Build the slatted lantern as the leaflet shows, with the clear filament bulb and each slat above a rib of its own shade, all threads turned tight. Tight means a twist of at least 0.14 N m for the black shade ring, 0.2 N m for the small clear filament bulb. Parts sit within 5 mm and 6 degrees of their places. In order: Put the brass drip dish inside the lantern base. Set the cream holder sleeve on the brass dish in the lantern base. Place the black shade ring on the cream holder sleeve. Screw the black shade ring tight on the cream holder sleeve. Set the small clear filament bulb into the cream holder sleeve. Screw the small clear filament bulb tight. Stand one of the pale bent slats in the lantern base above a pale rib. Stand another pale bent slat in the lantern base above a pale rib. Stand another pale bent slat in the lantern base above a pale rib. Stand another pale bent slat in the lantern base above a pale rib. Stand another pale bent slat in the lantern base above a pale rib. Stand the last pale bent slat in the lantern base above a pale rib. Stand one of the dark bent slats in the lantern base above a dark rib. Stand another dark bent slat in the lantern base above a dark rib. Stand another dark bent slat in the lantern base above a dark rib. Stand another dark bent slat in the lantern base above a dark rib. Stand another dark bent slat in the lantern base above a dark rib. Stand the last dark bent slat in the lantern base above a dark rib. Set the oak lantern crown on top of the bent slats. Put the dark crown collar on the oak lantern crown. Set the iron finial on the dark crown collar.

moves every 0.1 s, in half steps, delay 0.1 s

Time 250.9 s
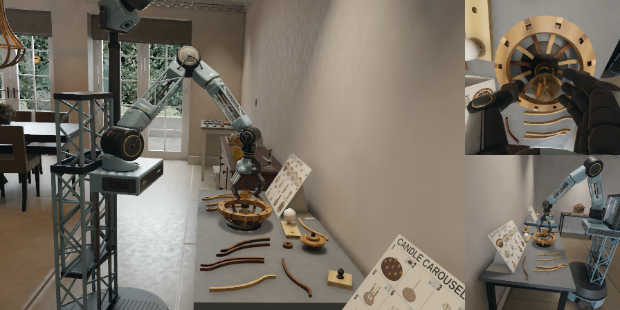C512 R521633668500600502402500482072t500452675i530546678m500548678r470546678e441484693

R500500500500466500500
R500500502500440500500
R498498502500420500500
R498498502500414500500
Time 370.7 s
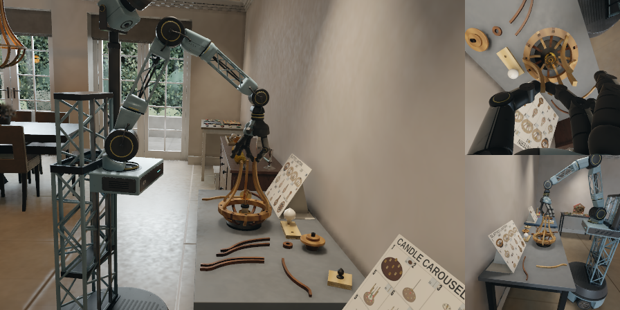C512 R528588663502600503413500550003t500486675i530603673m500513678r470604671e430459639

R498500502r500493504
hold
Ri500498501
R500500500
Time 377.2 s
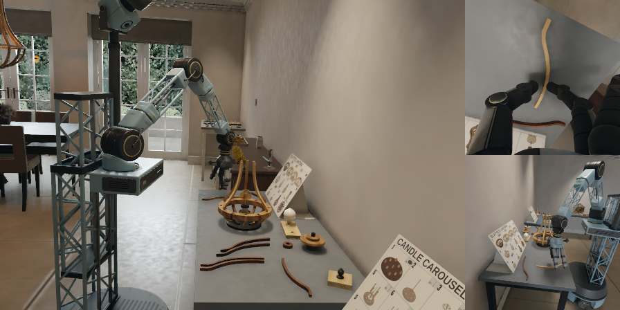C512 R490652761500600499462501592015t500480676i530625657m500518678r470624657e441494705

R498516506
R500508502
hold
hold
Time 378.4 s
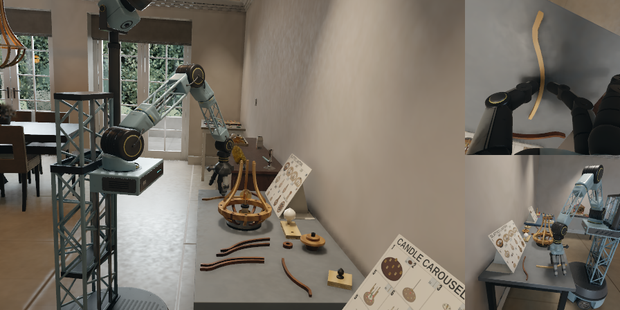C512 R489662763500600500462500593015t500480676i530625657m500518678r470624657e443500709

R500522500
R498510500
hold
hold
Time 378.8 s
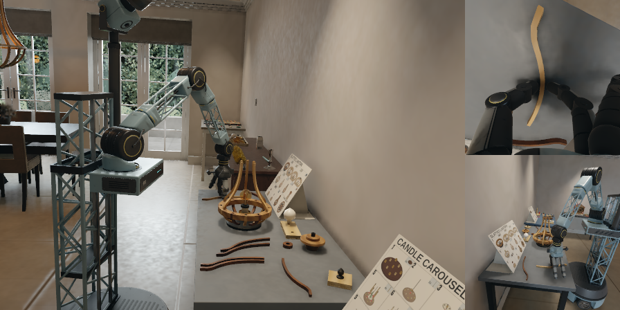C512 R489666763500600500462500593015t500480676i530625657m500518678r470624657e445504711

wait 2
R500500500t500501500m500499500
R500502500t500504500m500496500
R500504500
Rt500504500m500496500
R500504500t500504500m500496500
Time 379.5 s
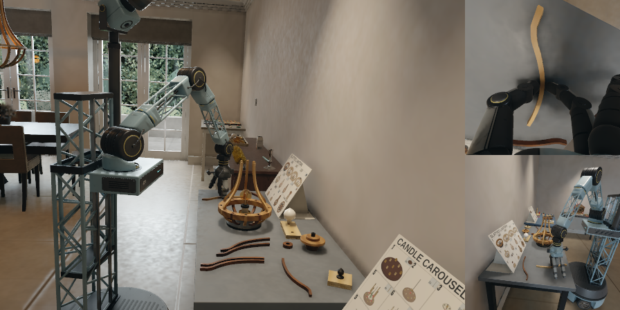C512 R489666763501600500462500593009t500482676i530625657m500515678r470624657e445504711

Rt500504500m500496500
Rt500502499m500497499r500500501
Rt500505498i500497503m500492497r500495504
R500502500t500508496i500493506m500487494r500493506
R500494500t500509496i500491508m500487494r500490509
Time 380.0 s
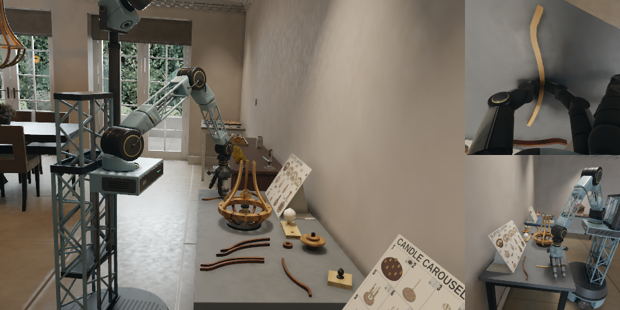C512 R489666763501600500462501593006t500484676i530623658m500513678r470621660e444504711

R500484500500498500500t500510496i500492506m500487494r500493505
R500476502500492500500i500492506r500495504
R502474506500482500500i500493505r500494504e496486492
R508480514500466500500i500497502r500493504e506494492
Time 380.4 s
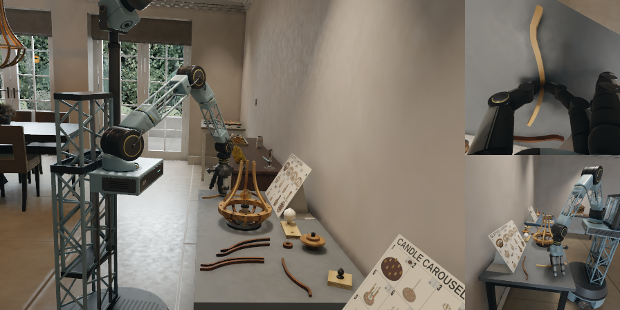C512 R489663763501600500458500591004t500484675i530610669m500512677r470611668e444502710

R511486520500450500500e518502489
R515492526500436500500t500509497r500495503e530510487
R515494530500430500500r500494503e534514485
R515496530500428500500e536518487
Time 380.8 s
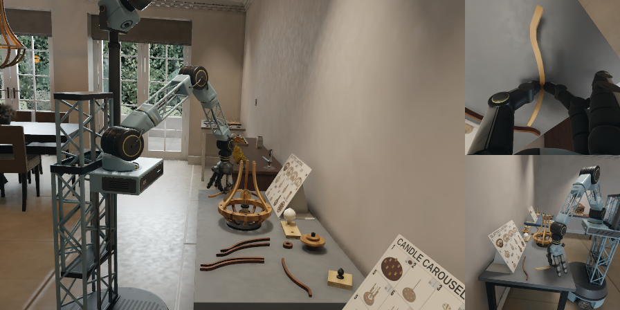C512 R492660768501600500427501568004t500484675i530605672m500512677r470604672e447502708

R515498528500426500500e536520487
R515498530502426500500r500496502e536520487
R515500530502428500500e536524489
R515502530502428500500e536526491
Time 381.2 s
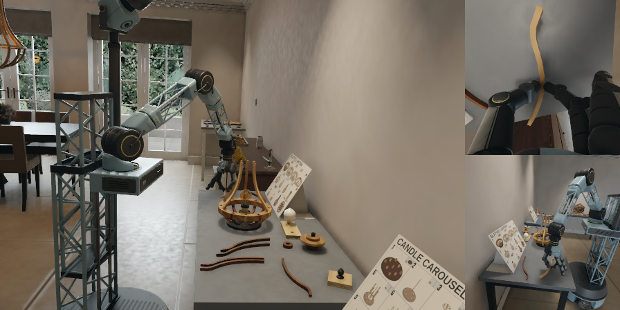C512 R495660774501600500402501521004t500484676i530605672m500512677r470598675e454506705

R515504530500428500500
R513508528500432500500
R513510524502440500500
R508514516502458500500
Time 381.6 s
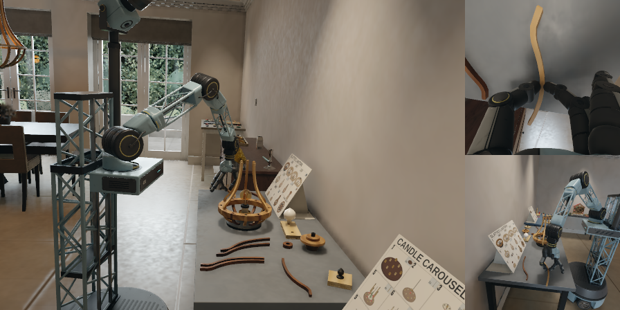C512 R498661780500600500405500470004t500484676i530605672m500512677r470597676e462512704

R506518510502474500500
R500522506
R500520502
R500512498500500498500
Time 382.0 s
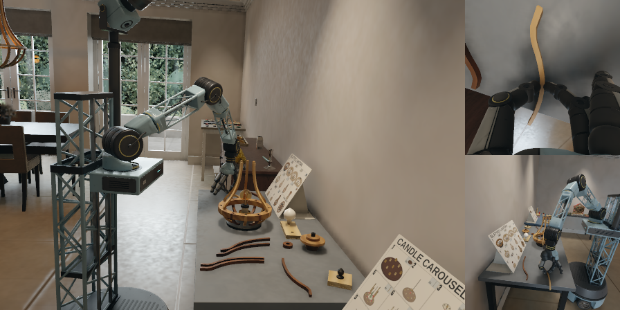C512 R499665782500600500411500454004t500484676i530605672m500512677r470597676e466517703

R500504498
R500500498500500500500
hold
Rt500507497i500502499m500490496r500499500
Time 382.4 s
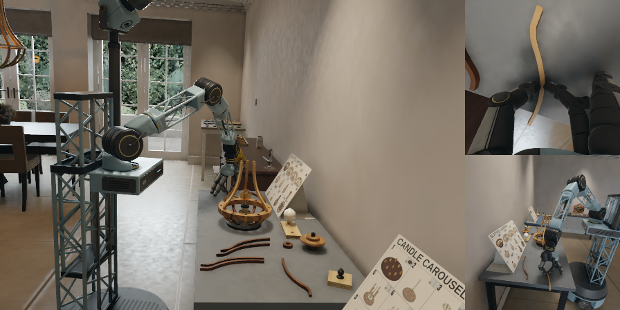C512 R499666782500600500411501454004t500484676i530605672m500512677r470597676e466518704

Rt500502499i500501500m500497499
R500500500t500499500m500501500r500501500
Rr500501500
R500496500t500499500
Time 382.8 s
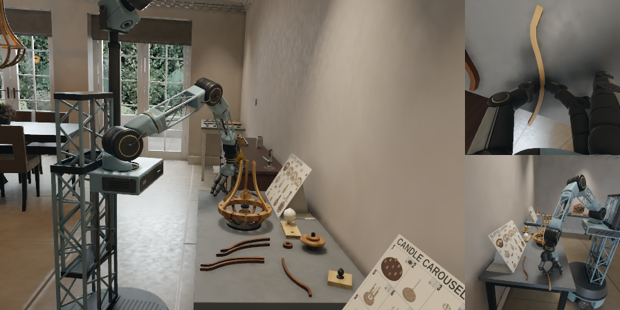C512 R499666782500600500411500454007t500484676i530605672m500514678r470597676e466518704

R500486500t500499500m500500499
R500472502t500496500i500502499m500503500r500502499
R496456512500506500500t500493500i500508495m500508500r500510494
R493444528500512500500t500494500i500512491m500507501r500516491
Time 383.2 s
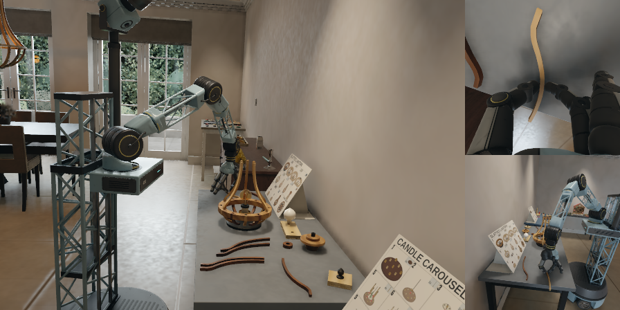C512 R499662782500600500411500455011t500481676i530606672m500515677r470598675e465516703

R484444559500524500500i500509493r500520487
R477454585498534500500i500513489r500514490
R473490599498538500500i500513489e456540567
R473524599500536500500i500512490r500505496e462562573
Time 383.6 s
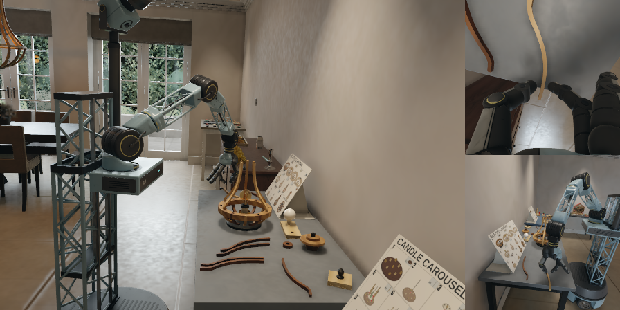C512 R495652796500600500404500473021t500476676i530614666m500521678r470616664e460515707

R480550575500530500500i500508494r500504496e474568563
R487556548502520500500i500507494r500505496
R495554520502510498500r500506494
R498544506
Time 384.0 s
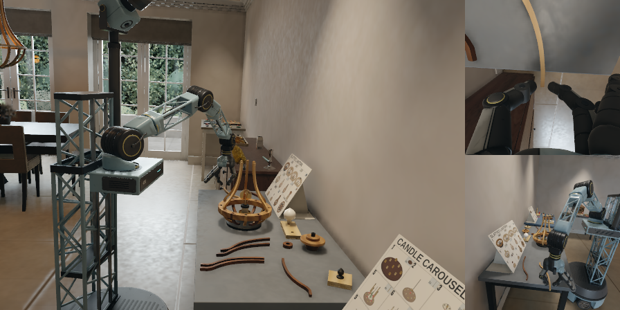C512 R491662810500600500400500492021t500476676i530623658m500521678r470621661e454528720

R500532498
R502518498r500505496
R500508498r500505496
R500504500
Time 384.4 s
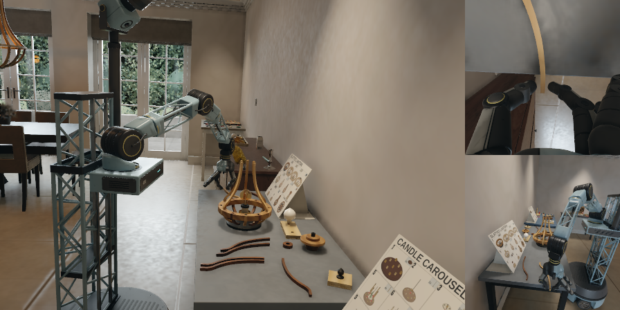C512 R491668810500600500400500492021t500476676i530625657m500521678r470621660e454533722

hold
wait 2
Rt500502500m500498500
Rt500505500m500495500
Rm500495500
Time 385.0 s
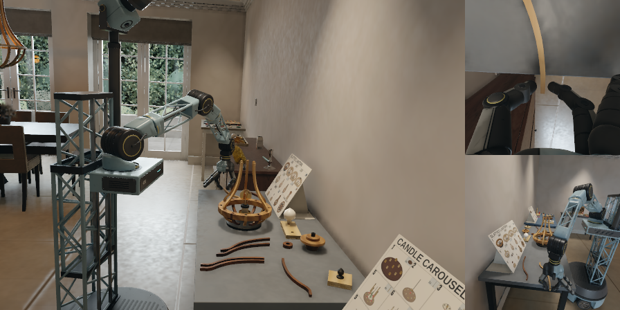C512 R491668810501600500400501492020t500477676i530625657m500520678r470625657e454533723

Rt500505500m500495500
Rt500505500m500495500
Rt500505500m500495500
Rt500505500m500495500
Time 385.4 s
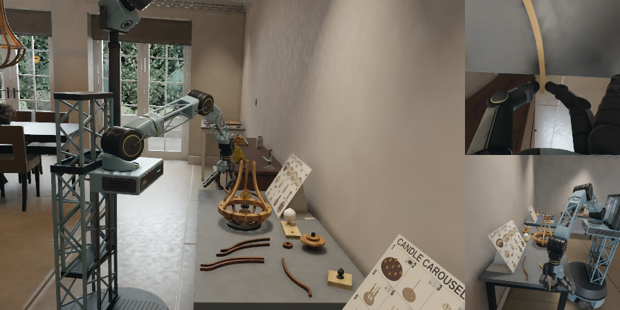C512 R491668810501600500400501492008t500483676i530625657m500514678r470625657e454533723

Rt500501500m500498499
R498498498t500501499i500498502m500496498r500498502
R500488498i500496503r500496503
R500476498t500504499i500495504m500494498r500495504
R500458496i500496503r500496503
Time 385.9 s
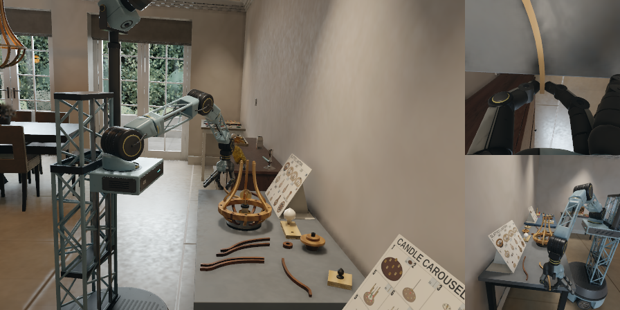C512 R491668810501600500400501492006t500484676i530624658m500513678r470624658e454532722

R500444494i500494505r500494505
R502418486
R503402474i500495504r500495504
R505392460i500498501r500498501
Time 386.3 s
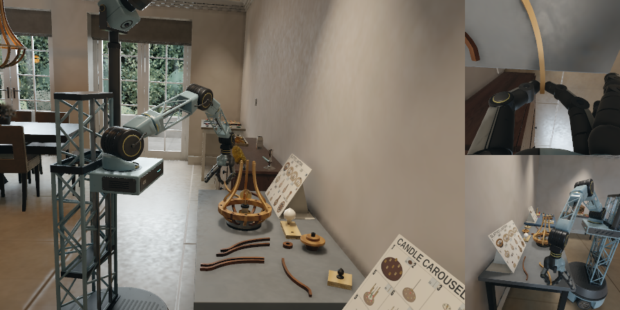C512 R491656809501600500400501492005t500484676i530616664m500513678r470616664e453524719

R504396450
R506402440i500499500r500499500
R506408430e486418438
R508416420e484420434
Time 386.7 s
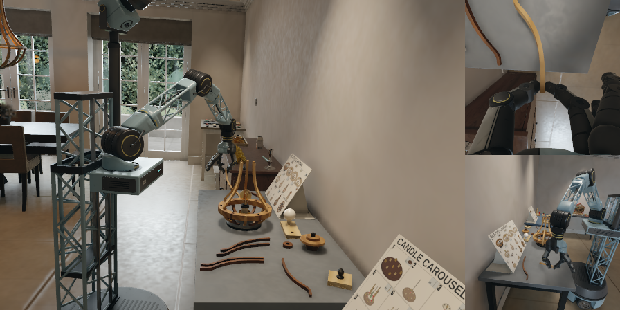C512 R493634799501600501400501492005t500484676i530614666m500513678r470614665e452506707

R507424412
R507432406
R503434404498502502500
R489430402498512502500
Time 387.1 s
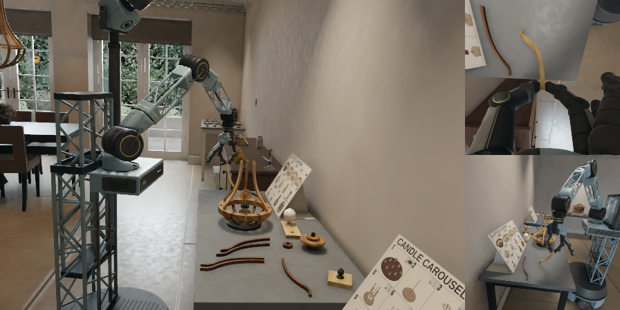C512 R494618781501600501400501492005t500484676i530613666m500513678r470613666e449489692

R477424399498520502500
R465424395498526500500
R459428393498530500500e424424422
R455436389498534502500e418432424
